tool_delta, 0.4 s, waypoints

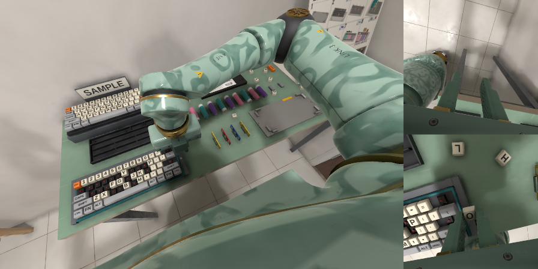R -60 385 172, 0 100 0, 94 0 35, 17. L -504 319 -44, 0 100 0, -41 0 91, 30. Base. Head -24 60. Camera 440, 0 87 50, 100 0 0

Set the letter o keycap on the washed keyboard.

R497399499500500494497 L499500500500500501500 B500500500 E500500
